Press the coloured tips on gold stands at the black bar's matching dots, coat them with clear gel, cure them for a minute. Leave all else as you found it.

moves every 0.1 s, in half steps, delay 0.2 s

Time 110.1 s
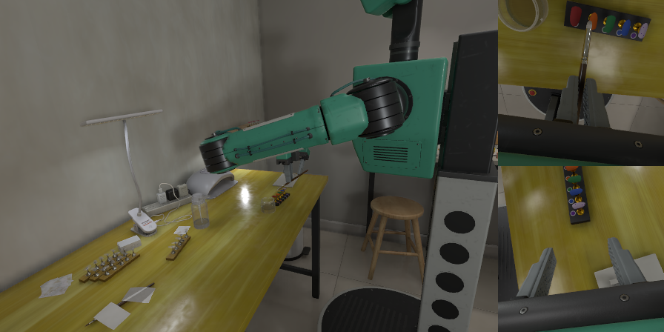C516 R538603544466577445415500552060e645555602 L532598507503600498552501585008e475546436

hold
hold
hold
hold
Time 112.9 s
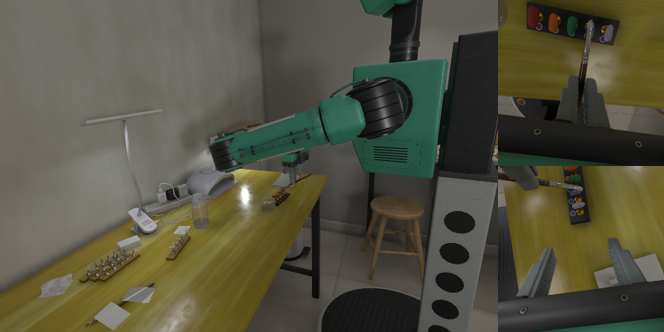C516 R538603544466577445415500552060e645555602 L536603516500600499552500585008e478549443

L517502490
L517502490
L512496493
L508490497500500497500
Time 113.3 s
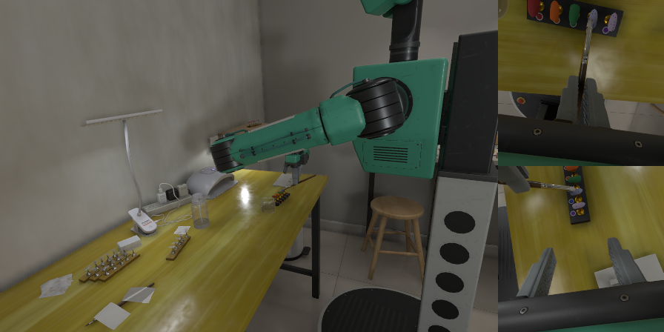C516 R538603544466577445415500552060e645555602 L540603514500600499552501585008e479550444

L499484496497500492500
L489480488493500488500
L471474472488500481500
L456470455486500478500
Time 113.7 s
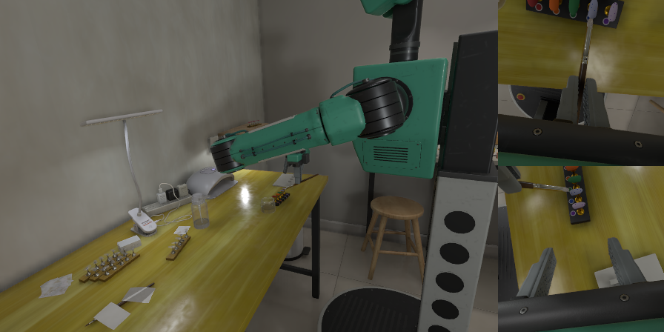C516 R538603544466577445415500552060e645555602 L540601513504600497552500585008e478550442

L448472444486500478500e474488429
L443472438486500478500e475484424
L442474439487500480500
L444480442487500480500
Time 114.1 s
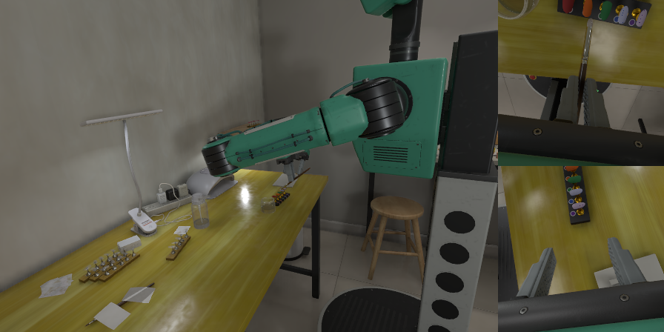C516 R537603544466577445415500552060e645555602 L532596505518598489552500585008e474548431

L450488450488500481500
L456500461488500484500
L463514478488500484500
L473526490490500483500
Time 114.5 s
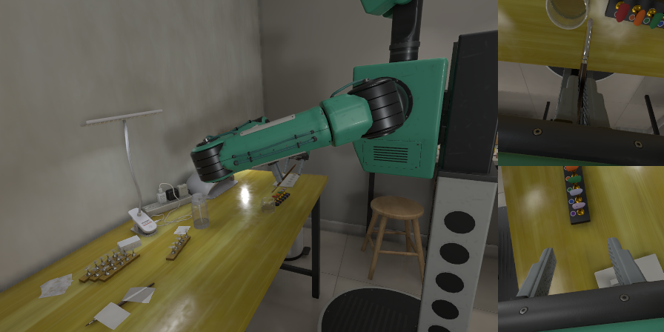C516 R537603544466577445415500552060e645555602 L518592492535592479552500585008e471546414

L482536499492500489500
L490540503495500494500
L496532501
L500524500
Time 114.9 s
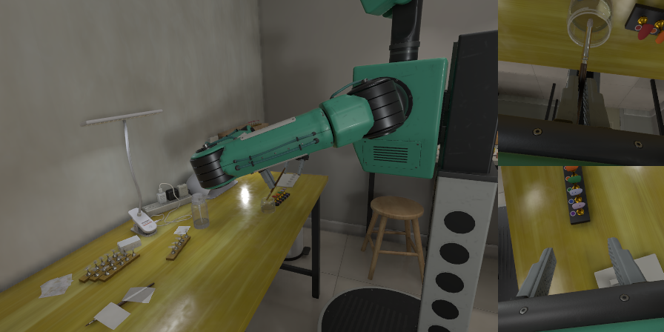C516 R537603544466577445415500552060e645555602 L512598491544585473552500585008e472551414

L500516500
L502504499
L502488499
L502474496
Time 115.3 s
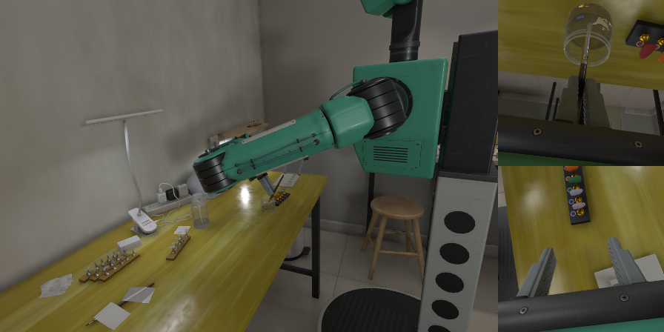C516 R537603544466577445415500552060e645555602 L512603491545585473552500585008e472552414

L506462495502500503500
L511456494505500506500
L518460497507500512500
L527466502512500519500e494476505
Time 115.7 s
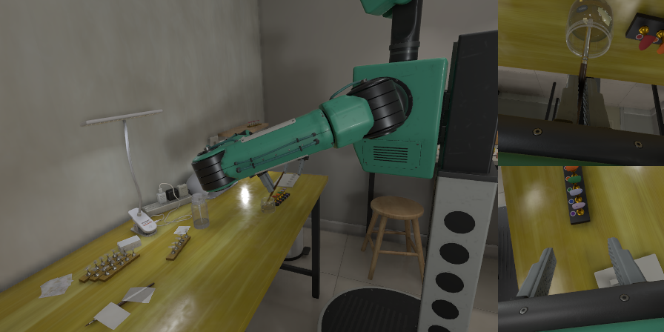C516 R537603544466577445415500552060e645555602 L513598491544586473552500585008e472550413

L539482518515500524500e497480522
L544500532516500525500
L550516543518500527500
L549526546519500528500
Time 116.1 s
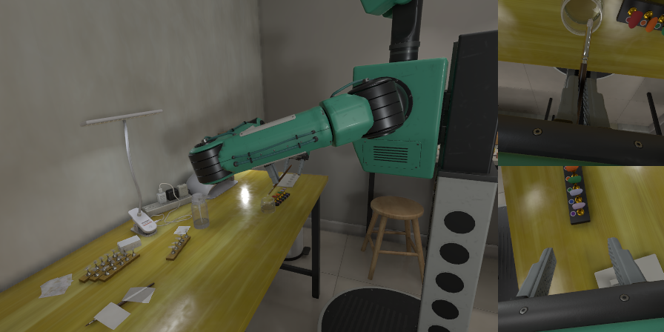C516 R537603544466577445415500552060e645555602 L520592493529594482552500585008e471546417

L543528540516502525500
L533524530512500519500
L518512517507500510500
L504502502502500503500
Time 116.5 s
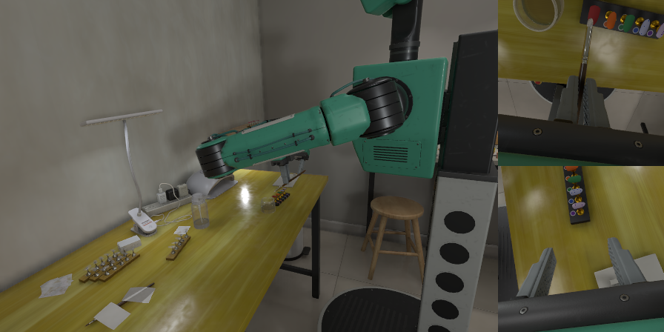C516 R538603544466577445415500552060e645555602 L529598503510599494552500585008e473548429

hold
hold
hold
hold
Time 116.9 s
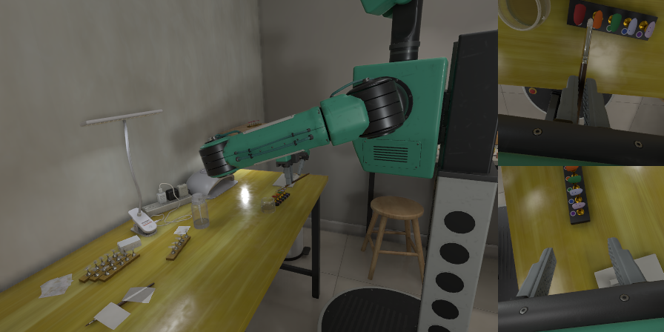C516 R537603544466577445415500552060e645555602 L531599504507600495552500585008e474548430

L504500509
L506502521
L507504530
L510506533
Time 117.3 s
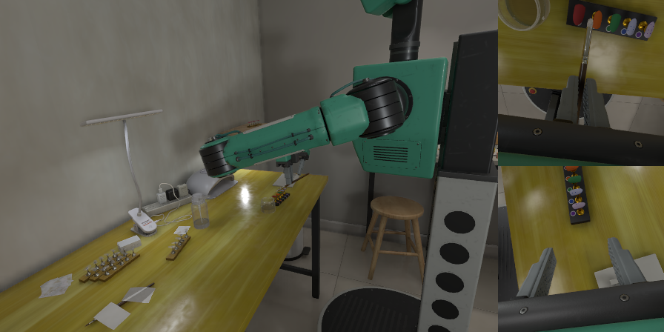C516 R537603544466577445415500552060e645555602 L531599506507600495552500585008e474548433

L509510528
L504510519
L503510508
L503508498
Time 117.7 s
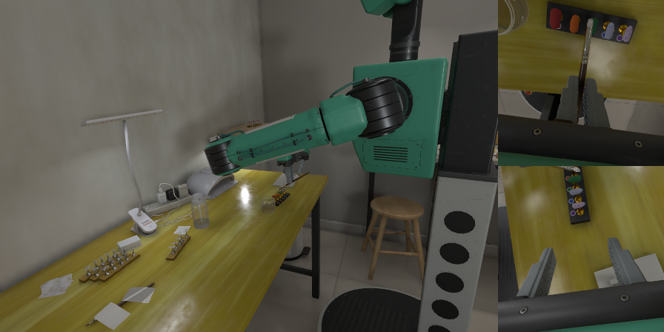C516 R538603544466577445415500552060e645555602 L533601513507600495552500585008e477550438

L508502494
L511498492
L514500489e500496503
L518502487
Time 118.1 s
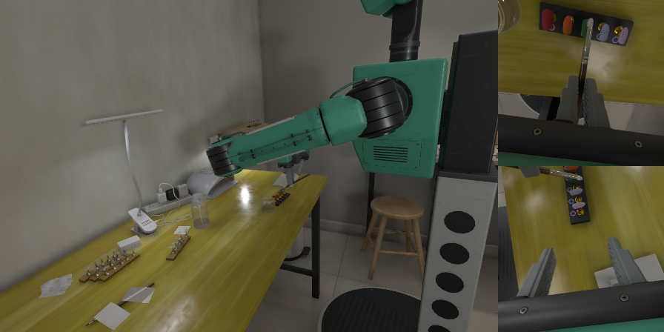C516 R537603544466577445415500552060e645555602 L534602513507600495552500585008e477551439

L518502484
L516502481
L509496486
L501490494
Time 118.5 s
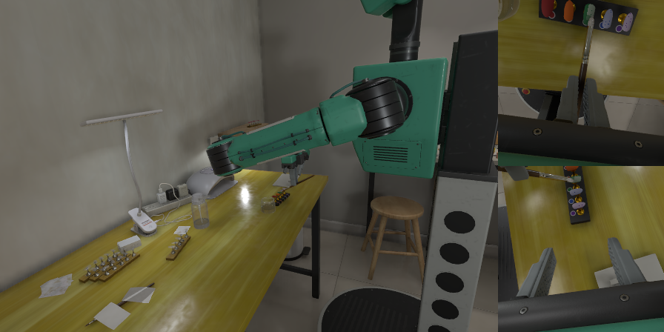C516 R538603544466577445415500552060e645555602 L537603510507600496552500585008e477551438

L479492508
L460498517
L471504512
L493506500
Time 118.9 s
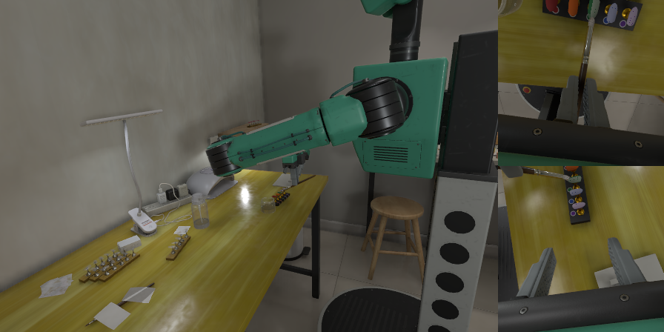C516 R538603544466577445415500552060e645555602 L536602510507600495552500585008e477550438

L507502492501500502500
L512498489
L513500488
L516502488
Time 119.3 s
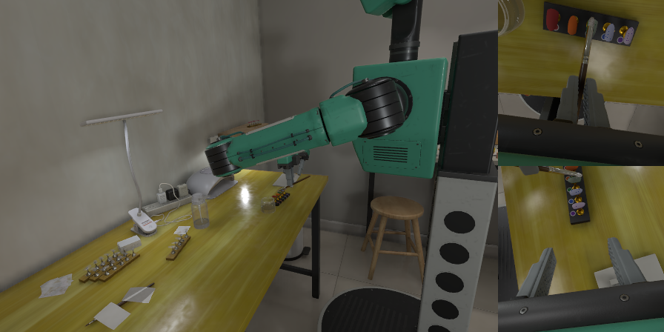C516 R538603544466577445415500552060e645555602 L533603511507600496552500585008e476550437

L520502490
L523502490
L517496492
L506490495499500498500
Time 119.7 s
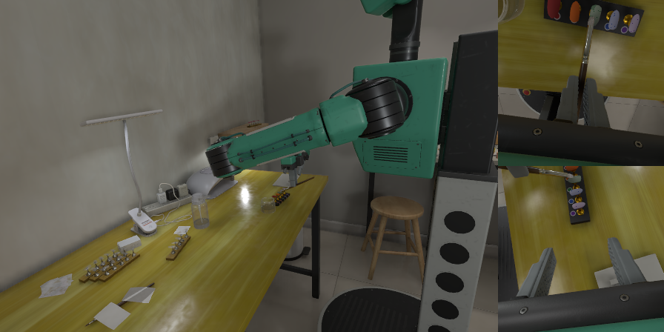C516 R538603544466577445415500552060e645555602 L537604509507600496552500585008e477551438

L496484495497500492500
L487480490493500488500
L474472475488500481500
L461468462486500478500
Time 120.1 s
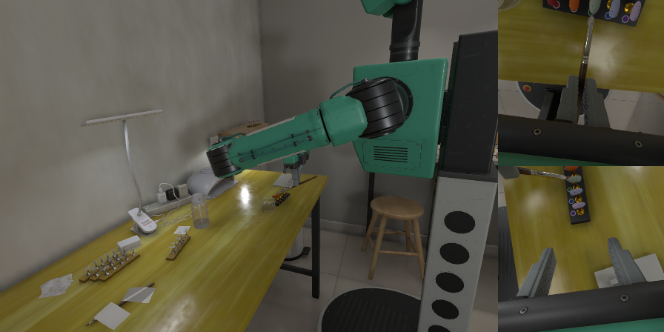C516 R538603544466577445415500552060e645555602 L538601508511599494552500585008e476551436

L451468452485500476500
L446470448485500476500
L446476451486500478500
L448482454487500480500e489488448
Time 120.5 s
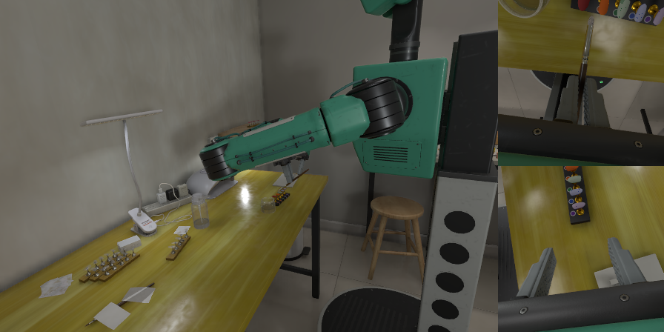C516 R537603544466577445415500552060e645555602 L530596501525596485552500585008e473549427

L454492462488500481500
L458502471490500483500
L468518484488500484500
L479530496489500486500
